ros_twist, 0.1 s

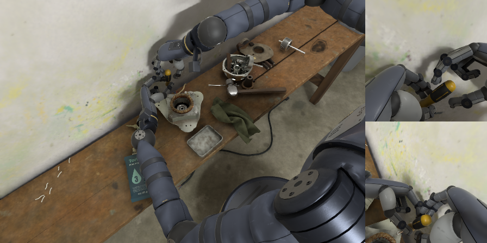R 594 89 191, 15 2 -99, 82 56 13, 31, tips 15 24 124, 24 70 126, 7 70 125, -10 40 66, -21 39 60. L 601 94 147, 7 -100 -6, -99 -6 -15, 14, tips 15 -32 124, 24 -61 125, 6 -61 126, -11 -43 56, -22 -42 51. Base. Camera 137 405 783, 41 -33 -85, -66 -75 -3

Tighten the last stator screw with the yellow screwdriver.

right_twist: {linear: {x: 0.000, y: 0.000, z: 0.000}, angular: {x: 0.00, y: 0.00, z: 0.00}}
right_gripper: {position: 0.027}
right_thumb: {thumb_x: 0.001, thumb_y: 0.010, thumb_z: -0.001}
right_index: {index_x: 0.000, index_y: 0.000, index_z: 0.000}
right_middle: {middle_x: 0.000, middle_y: 0.000, middle_z: 0.000}
right_ring: {ring_x: 0.000, ring_y: 0.000, ring_z: 0.000}
right_little: {little_x: 0.000, little_y: 0.000, little_z: 0.000}
left_twist: {linear: {x: 0.000, y: 0.000, z: 0.000}, angular: {x: 0.00, y: 0.00, z: 0.00}}
left_gripper: {position: 0.000}
left_thumb: {thumb_x: 0.000, thumb_y: 0.000, thumb_z: 0.000}
left_index: {index_x: 0.000, index_y: 0.000, index_z: 0.000}
left_middle: {middle_x: 0.000, middle_y: 0.000, middle_z: 0.000}
left_ring: {ring_x: 0.000, ring_y: 0.000, ring_z: 0.000}
left_little: {little_x: 0.000, little_y: 0.000, little_z: 0.000}
cmd_vel: {linear: {x: 0.000, y: 0.000}, angular: {z: 0.00}}
